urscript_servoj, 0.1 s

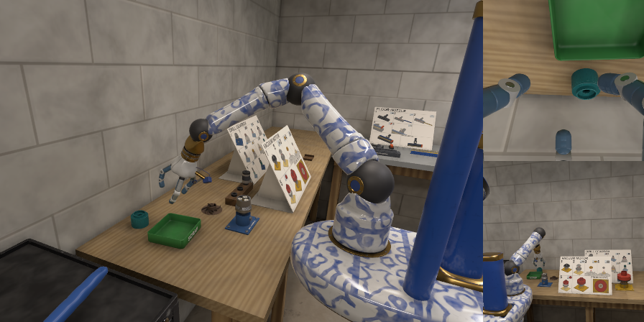R joints 38 49 56 96 -65 40 -19, 662 10 990, 44 4 -90, 38 90 22, 74, tips 0 -45 147, 39 23 147, -39 23 146. Torso joints 582. Base. Camera 103 744 1416, 37 -87 -32, -92 -40 3
servoj([0.6562, 0.8498, 0.9830, 1.6706, -1.1315, 0.6902, -0.3255])
rq_move(122)
set_thumb([0.000, -0.045, 0.147])
set_index([0.039, 0.023, 0.147])
set_middle([-0.039, 0.023, 0.146])
set_torso([0.582])
set_base([0.000, 0.000, 0.0000])

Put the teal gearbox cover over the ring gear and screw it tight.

servoj([0.5123, 1.0159, 0.9889, 1.3784, -1.1021, 0.8397, -0.5658])
set_thumb([0.000, -0.044, 0.146])
set_middle([-0.038, 0.022, 0.146])
